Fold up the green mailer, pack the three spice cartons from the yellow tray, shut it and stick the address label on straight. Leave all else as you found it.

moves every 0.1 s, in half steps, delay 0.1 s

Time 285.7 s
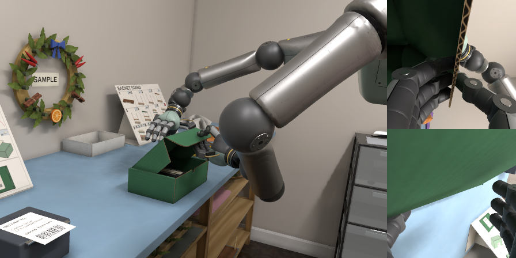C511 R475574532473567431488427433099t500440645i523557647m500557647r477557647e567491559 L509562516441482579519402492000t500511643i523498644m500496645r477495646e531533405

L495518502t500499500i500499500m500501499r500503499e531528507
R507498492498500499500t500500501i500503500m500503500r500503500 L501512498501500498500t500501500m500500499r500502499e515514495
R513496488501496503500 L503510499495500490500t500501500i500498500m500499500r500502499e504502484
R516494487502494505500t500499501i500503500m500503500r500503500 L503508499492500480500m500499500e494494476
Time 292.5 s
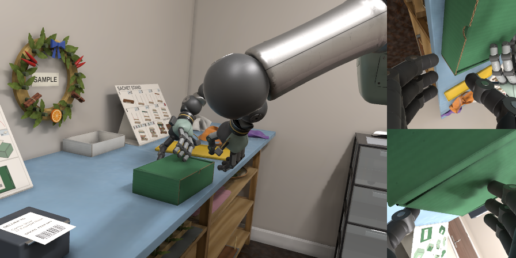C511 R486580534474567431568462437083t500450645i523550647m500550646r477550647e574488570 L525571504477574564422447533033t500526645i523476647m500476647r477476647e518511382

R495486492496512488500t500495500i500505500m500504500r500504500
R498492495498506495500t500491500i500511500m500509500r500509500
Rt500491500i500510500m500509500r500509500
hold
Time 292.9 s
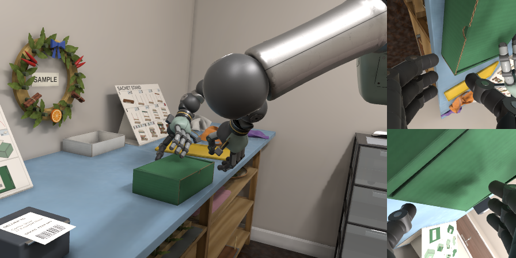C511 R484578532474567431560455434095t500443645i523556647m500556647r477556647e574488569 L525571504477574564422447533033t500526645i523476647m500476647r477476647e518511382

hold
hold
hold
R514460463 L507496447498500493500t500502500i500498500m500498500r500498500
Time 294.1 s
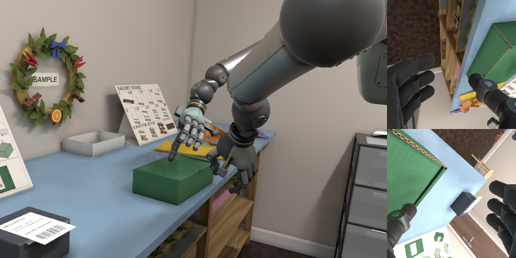C511 R496564490477564427542439433085t500448645i523551647m500551646r477551647e574479572 L526572455495580560413467536043t500531645i523470647m500471647r477470647e535490342

R537492379487514478500t500506500i500488500m500489500r500489500 L512492376495500485500t500501500i500499500m500499500r500499500
R535494378487514478500t500506500i500488500m500488500r500488500 L518486378495500485500t500505500i500496500m500495500r500496500
R533494382487516478500t500506500i500489500m500495500r500495500e477534459 L524482383496502483500t500501500i500499500m500499500r500499500
R534494380487516478500t500507500i500490500m500494500r500494500e473534452 L531476383496502483500t500505500i500496500m500496500r500496500
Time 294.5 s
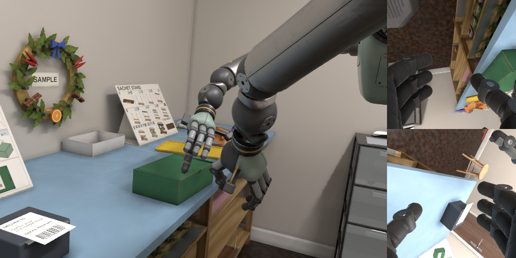C511 R504563460480560423520425436064t500455645i523536647m500537646r477537647e569488564 L530569424506582557410480538049t500534645i523467647m500467647r477467647e557470326

R534492380486514480500t500508500i500495500m500494500r500494500e475536448 L533474382496502483500t500501500i500499500m500499500r500499500
R533494384486514480500t500510500i500495500m500491500r500491500e478540445 L528480385496502483500t500505500i500495500m500496500r500495500
R534492380487516478500t500511500i500494500m500489500r500489500e479544437 L520488379494502483500t500501500i500499500m500499500r500499500e553460490
R534494380487516478500t500512500i500491500m500488500r500488500e481544431 L514492377494502483500t500505500i500496500m500495500r500496500e538470495
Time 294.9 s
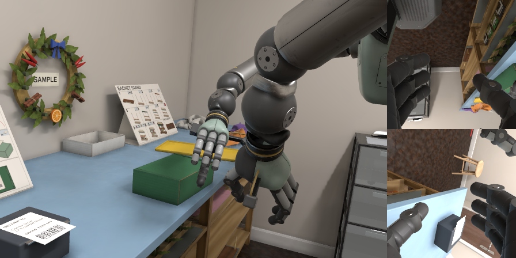C511 R510562436481557420502419442050t500463645i523530647m500531647r477531647e565494555 L536565401515582555408491539054t500537645i523465647m500465647r477465647e569459323

R531494390486514480500t500512500i500489500m500489500r500489500e485540432 L512492387495502485500t500506500i500495500m500494500r500495500e522476500
R521496431492508488500t500512500i500495500m500495500r500495500e492526454 L508494428497502490500
R508496479497502497500t500506500i500495500m500496500r500496500
Rt500503499i500499500m500499500r500499500 L503498503
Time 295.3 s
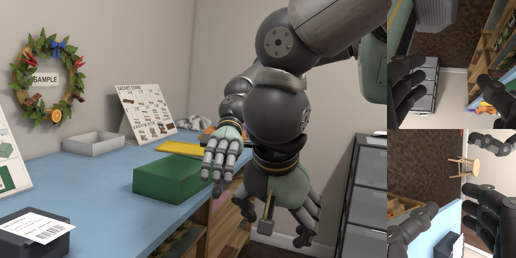C511 R515562417481553418488415448026t500476645i523521647m500520647r477520647e562502542 L538564381523582553408499540064t500542645i523460647m500460647r477460647e576453322

R504498506t500506498i500495499m500496499r500495499 Li500499500
Rt500503500i500499500m500499500r500499500
Rt500503500i500499500m500499500r500499500
Rt500500501r500501500 L504500500
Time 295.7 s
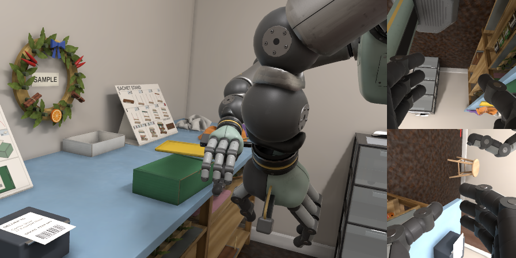C511 R516562418481553417488415448020t500480645i523518646m500518646r477517646e562502542 L538564382523582552409500540066t500543645i523460647m500459647r477460647e576453322

hold
Rt500499500
hold
hold
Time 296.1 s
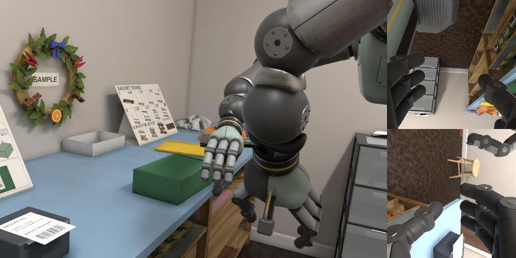C511 R516562418481553417488415448020t500480645i523518647m500518646r477518646e562502542 L538564382523582553409500540066t500543645i523459647m500459647r477460647e576453322

hold
B502502499
B509509496
B519518492
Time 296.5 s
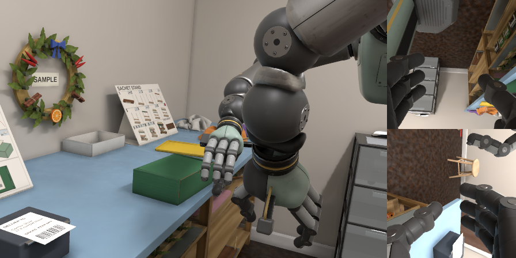C511 R515561418480553417488415449021t500480645i523518647m500518646r477518646e561502542 L537564382523582552409499541066t500543645i523459647m500459647r477460647e573453322

B528527488
B536534484
B541539482
B545543480
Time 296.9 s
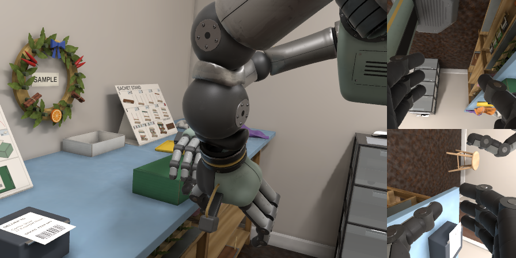C511 R493562416477553418486415449021t500480645i523518647m500518646r477518646e546502538 L513564379526582551411500545066t500543645i523459647m500459647r477460647e548453318

L504498501 B544542480
B543541481
B539537483
B533531485
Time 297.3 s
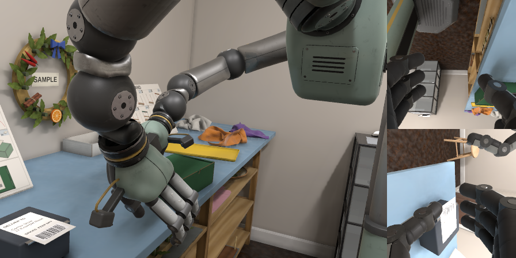C511 R466562415472553420483415450021t500480645i523518647m500518646r477518646e526502534 L485565377529582550413500550066t500543645i523459647m500459647r477460647e516453314

B525523489
B516515493
hold
hold
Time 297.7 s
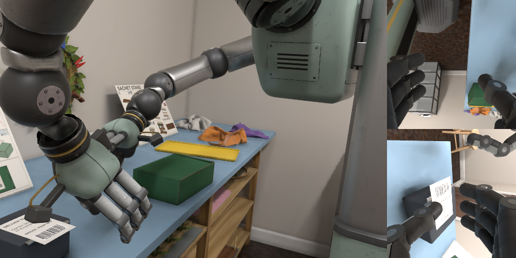C511 R455562416471553420481415450021t500480645i523518647m500518646r477518646e519502533 L473565377530582549415500552066t500543645i523459647m500459647r477460647e504453313

hold
hold
hold
hold
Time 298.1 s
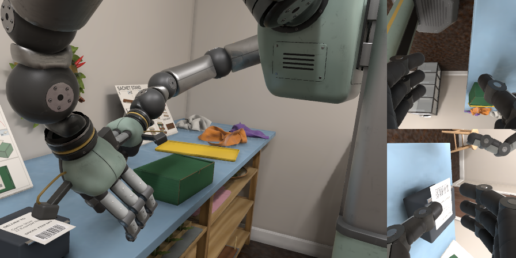C511 R457562416470553421482415450021t500480645i523518647m500518646r477518646e519502533 L475564377529582549415500552066t500543645i523459647m500459647r477460647e503453313

hold
hold
hold
hold
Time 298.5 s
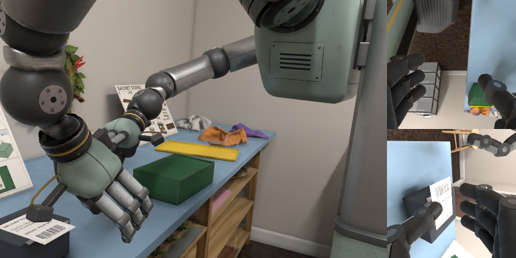C511 R456562416470553421481415450021t500480645i523518647m500518646r477518646e519502533 L474564377530582549415500552066t500543645i523459647m500459647r477460647e503453313

R503518497492510505500
R503538493484518509500
R507546492481522510500
R507542494481522510500
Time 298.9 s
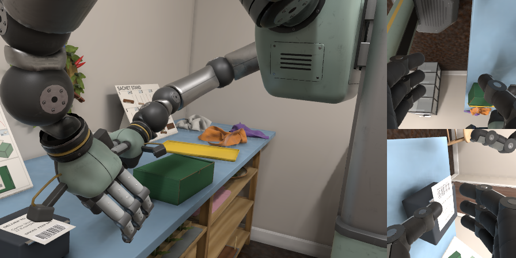C511 R456568414460544420481410460021t500480645i523519647m500518646r477518646e525513533 L474564377530582549415500552066t500543645i523459647m500459647r477460647e503453313

R509546493479522509500
R504544491481522512500
R492546480483514511500e526558452
R480542467486506510500e507542436
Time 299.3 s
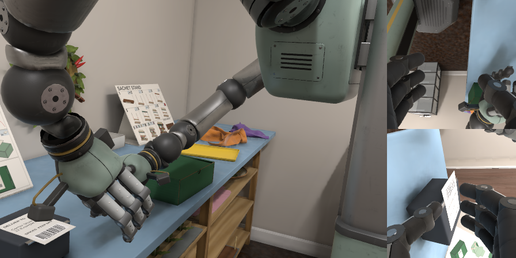C511 R456577412447531421483405475021t500480645i523519647m500518646r477518646e533526530 L474564377530582549415500552066t500543645i523459647m500459647r477460647e503453313

R475526463491502507500e493524438
R477510464
R477500466
R480500467
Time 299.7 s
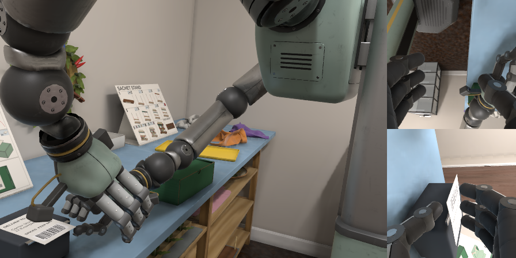C511 R451582404445524420486403480021t500480645i523519647m500518646r477518646e533531518 L474564377530582549415500552066t500543645i523459647m500459647r477460647e503453313

R490498481500500500500
hold
R502498501
Rt500502500i500498500m500499500r500499500
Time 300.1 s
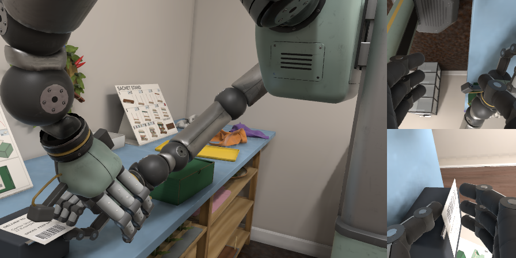C511 R448582401445524420486403480021t500480645i523519647m500518646r477518646e531532512 L474564377530582549415500552066t500543645i523459647m500459647r477460647e503453313

Rt500505500i500495500m500495500r500496500
hold
Rt500505500i500495500m500495500r500496500
Rt500505500i500495500m500495500r500495500
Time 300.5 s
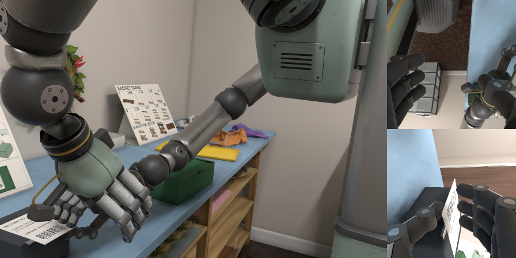C511 R448582401445524420486403480013t500483645i523515647m500514646r477515646e531532512 L474564377530582549415500552066t500543645i523459647m500459647r477460647e503453313

Rt500505500i500495500m500495500
Rt500505500i500495500m500495500r500495500
Rt500505500i500495500m500495500r500495500
Rt500505500i500495500m500495500r500495500
